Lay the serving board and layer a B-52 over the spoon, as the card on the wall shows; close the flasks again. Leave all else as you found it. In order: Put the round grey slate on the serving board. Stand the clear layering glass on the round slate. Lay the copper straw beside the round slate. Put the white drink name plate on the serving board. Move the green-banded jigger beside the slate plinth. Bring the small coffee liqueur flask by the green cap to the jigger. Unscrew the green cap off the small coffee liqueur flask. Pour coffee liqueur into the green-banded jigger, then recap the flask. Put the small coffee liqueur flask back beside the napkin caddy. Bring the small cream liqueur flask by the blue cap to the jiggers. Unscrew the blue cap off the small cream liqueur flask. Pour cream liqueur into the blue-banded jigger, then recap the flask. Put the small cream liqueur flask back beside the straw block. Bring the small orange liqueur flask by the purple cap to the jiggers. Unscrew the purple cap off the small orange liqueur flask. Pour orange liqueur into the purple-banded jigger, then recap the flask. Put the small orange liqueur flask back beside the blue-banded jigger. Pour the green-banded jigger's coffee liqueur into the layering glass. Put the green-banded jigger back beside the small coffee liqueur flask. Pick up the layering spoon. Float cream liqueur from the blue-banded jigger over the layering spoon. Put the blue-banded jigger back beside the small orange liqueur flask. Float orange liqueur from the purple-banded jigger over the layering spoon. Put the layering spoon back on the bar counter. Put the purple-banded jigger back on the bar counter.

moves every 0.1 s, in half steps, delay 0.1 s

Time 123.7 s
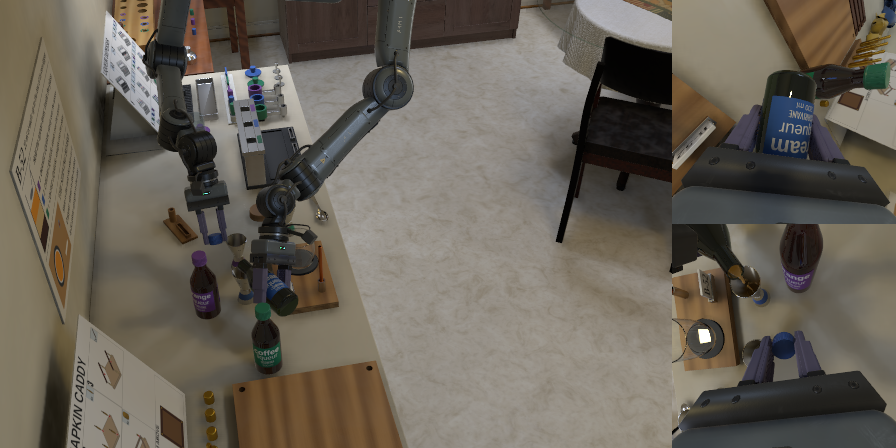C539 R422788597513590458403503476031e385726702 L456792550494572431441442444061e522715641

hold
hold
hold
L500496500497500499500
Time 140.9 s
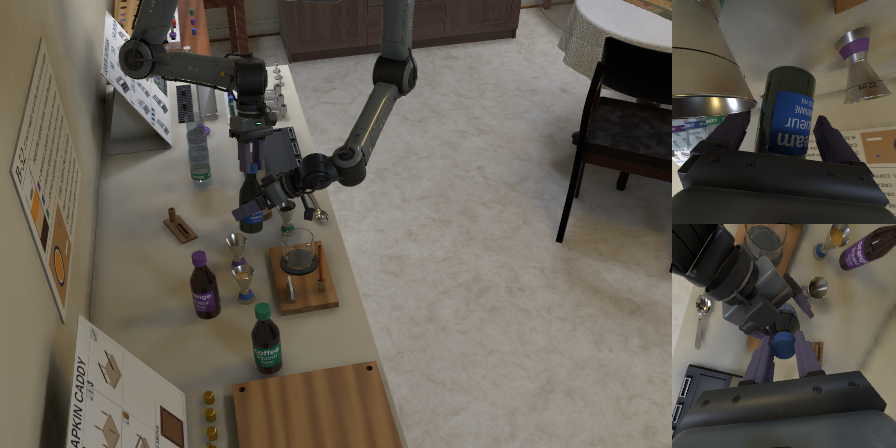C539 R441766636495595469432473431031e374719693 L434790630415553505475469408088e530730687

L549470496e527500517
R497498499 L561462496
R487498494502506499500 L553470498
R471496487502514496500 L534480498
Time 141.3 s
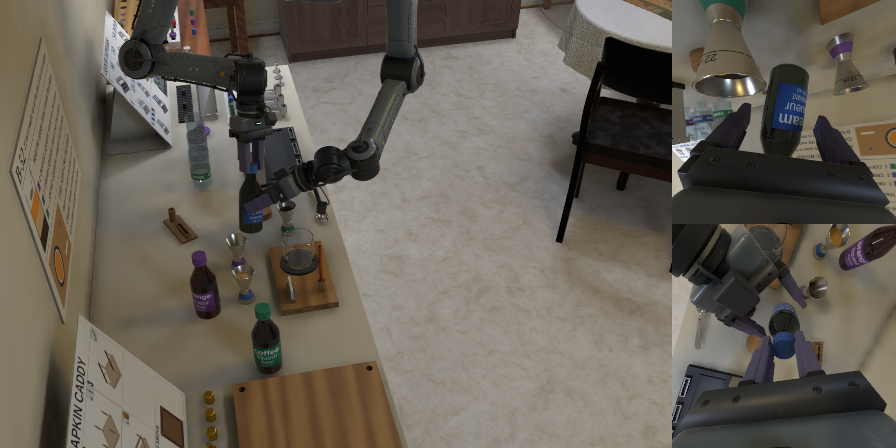C539 R441766636495595469432474432031e374719694 L445783629415553505475469408088e537730690

R445494475505522492500e510518548 L515490498
R422496465508532490500e525526567 L504496500
R410500461508538490500e530522549
R408500458508540490500e535518530
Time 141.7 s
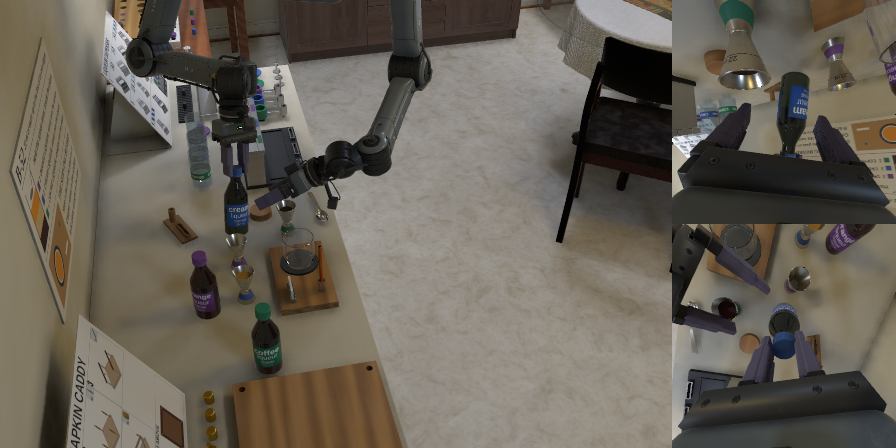C539 R427765630495597476418483445031e379724705 L448782629415553505475469408088e538730690

R407502456511542491500e532514506
R409504455512542493500
R410504452512542493500e527504472
R410506452512542493500
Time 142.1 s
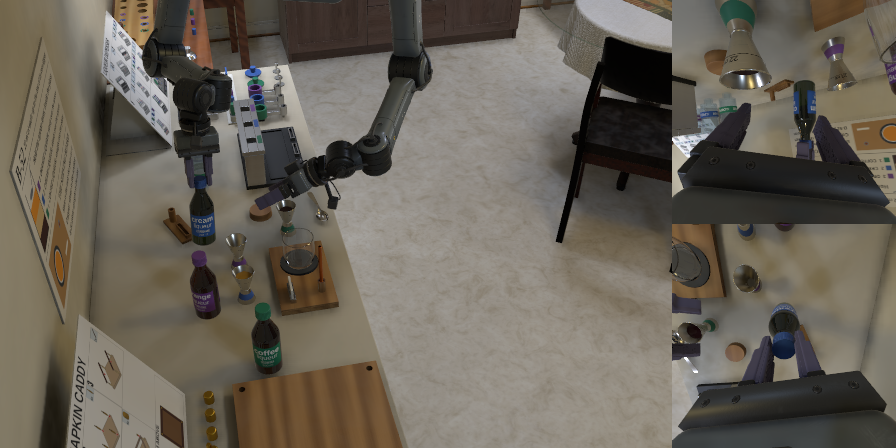C539 R407766620497599486404493473031e386726704 L448782629415553505475469408088e538730690

R411510454513542494500
R415508454513540494500
R434514461510532496500
R454522472508522498500
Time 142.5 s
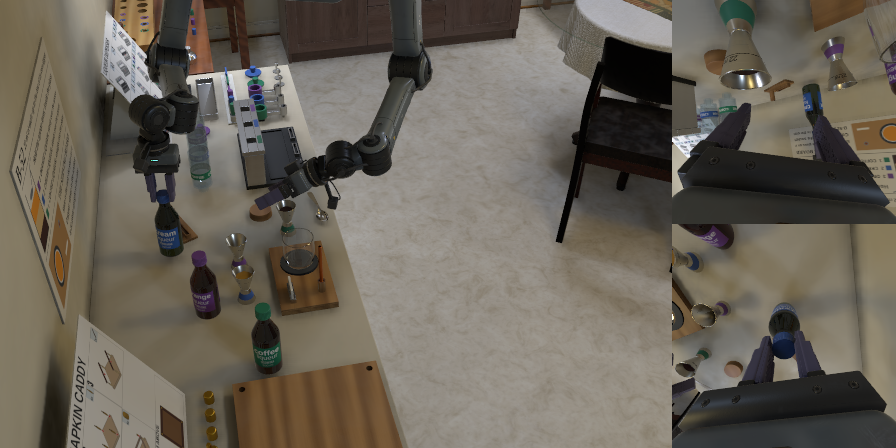C539 R388769610500600497400500503031e389724692 L448782629415553505475469408088e538730690

R477524486
R492518495
R500510500
hold
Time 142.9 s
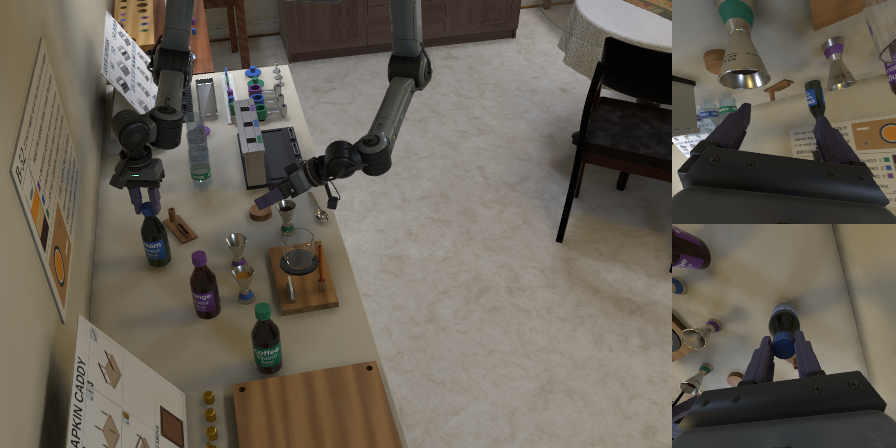C539 R383774608500600500401500510031e393724689 L448782629415553505475469408088e538730690

R499498498
R500498500
hold
R500500500500500500515
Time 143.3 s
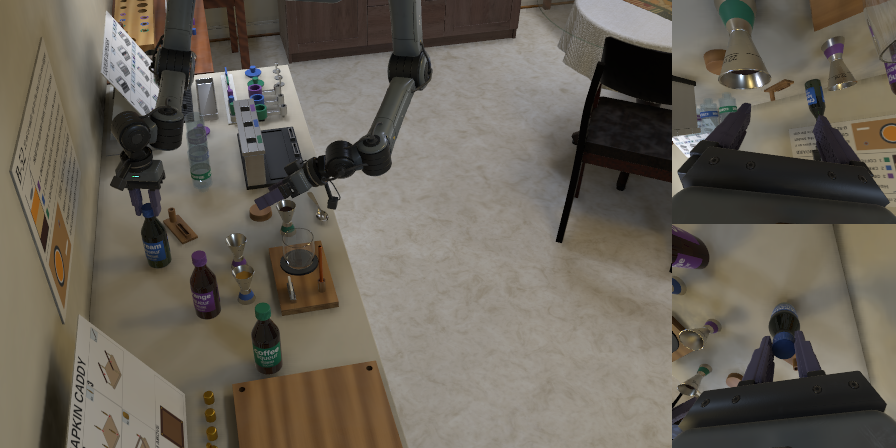C539 R383774608500600500401500510031e393724689 L448782629415553505475469408088e538730690

hold
hold
hold
hold
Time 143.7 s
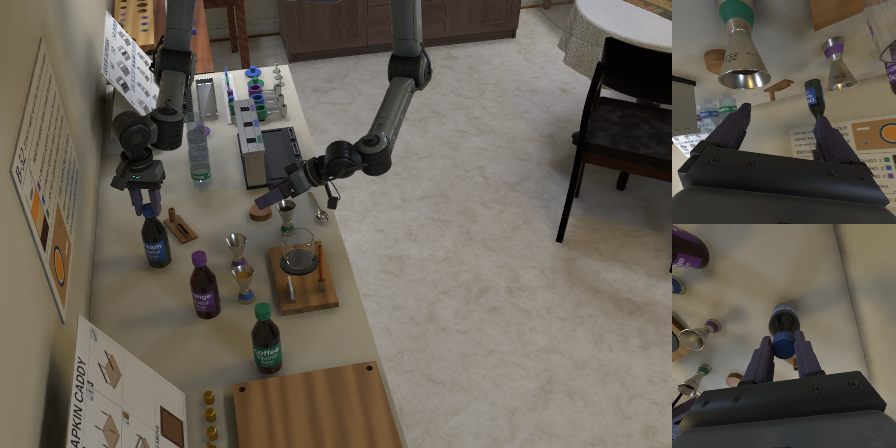C539 R383774608500600500401500510031e393724689 L448782629415553505475469408088e538730690

hold
hold
hold
R500486500
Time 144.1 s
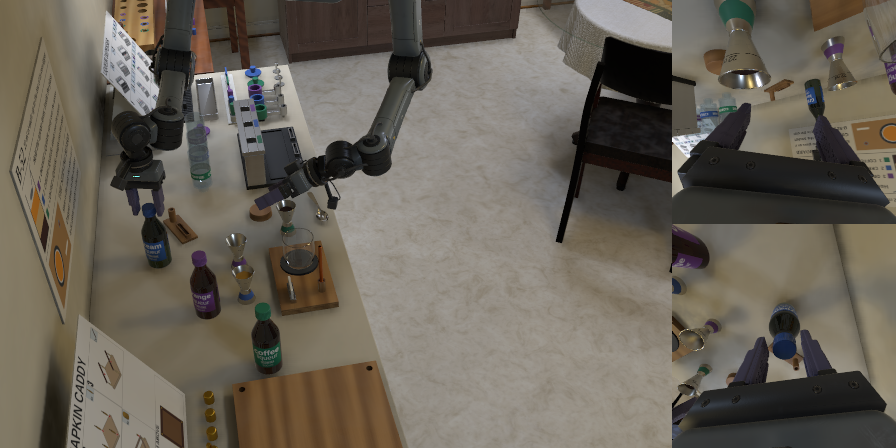C539 R383774608500600500401500510046e393724689 L448782629415553505475469408088e538730690

R500470500
R502448496
R512434493503500501500
R535444476505498504500e479484473
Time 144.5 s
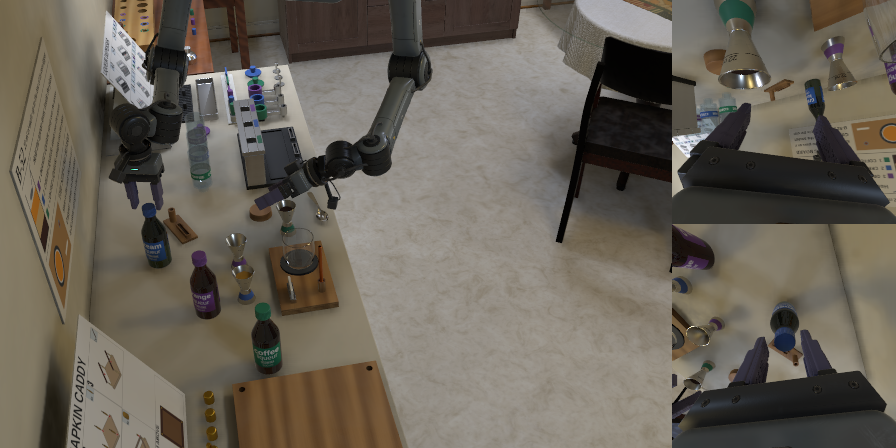C539 R384765607500600500401500510046e384721687 L448782629415553505475469408088e538730690

R560462456507494507500e519490458
R573474443507488507500e537488442
R568478435506482506500
R560486426506476501500
